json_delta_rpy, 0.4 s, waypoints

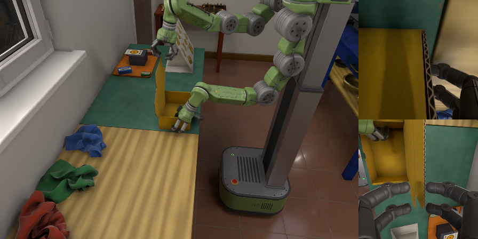R 617 117 311, 20 1 -98, 98 3 20, 21, tips 19 -19 131, 18 19 130, -18 19 130, -18 -19 131. L 533 281 9, 46 1 -89, -3 100 0, 5, tips 19 11 128, 18 -10 128, -18 -10 128, -18 11 129. Base. Camera 420 1299 877, 7 -78 -62, -99 -11 2

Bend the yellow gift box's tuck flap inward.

{"right": {"position": {"x": 6.3, "y": 0.5, "z": -6.2}, "rotation": {"roll": -0.2, "pitch": -0.1, "yaw": 0.1}, "grip": 0.13, "thumb": {"thumb_x": 0.0, "thumb_y": 2.0, "thumb_z": -1.0}, "index": {"index_x": 0.0, "index_y": -3.0, "index_z": -1.0}, "middle": {"middle_x": 0.0, "middle_y": -3.0, "middle_z": -1.0}, "ring": {"ring_x": 0.0, "ring_y": 3.0, "ring_z": -1.0}}, "left": {"position": {"x": 0.0, "y": -0.4, "z": -9.5}, "rotation": {"roll": -0.3, "pitch": -1.4, "yaw": -0.4}, "grip": 0.00, "thumb": {"thumb_x": -0.1, "thumb_y": -4.1, "thumb_z": -2.7}, "index": {"index_x": 0.0, "index_y": 9.1, "index_z": -5.0}, "middle": {"middle_x": 0.0, "middle_y": 10.1, "middle_z": -5.3}, "ring": {"ring_x": 0.0, "ring_y": -12.0, "ring_z": -6.9}}, "base": {"forward": 0.1, "left": 0.0, "turn_left": 0.0}}
